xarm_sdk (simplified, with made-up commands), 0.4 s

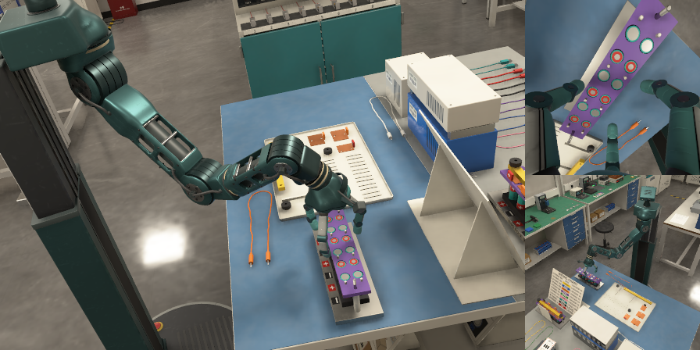R 471 -365 122, -1 -5 -100, -99 13 0, 94, tips 0 -55 152, 47 27 152, -48 28 152. Base. Camera 202 -1139 880, 15 81 -57, 94 -29 -18
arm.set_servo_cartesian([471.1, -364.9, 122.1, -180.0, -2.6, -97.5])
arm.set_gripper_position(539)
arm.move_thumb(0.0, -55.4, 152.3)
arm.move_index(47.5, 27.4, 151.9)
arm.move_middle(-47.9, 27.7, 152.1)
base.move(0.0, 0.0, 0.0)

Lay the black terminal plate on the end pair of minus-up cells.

arm.set_servo_cartesian([481.8, -357.2, 134.3, -188.9, -15.0, -74.1])
arm.set_gripper_position(328)
arm.move_thumb(0.0, -35.9, 152.4)
arm.move_index(30.6, 17.4, 152.0)
arm.move_middle(-31.0, 17.7, 152.2)
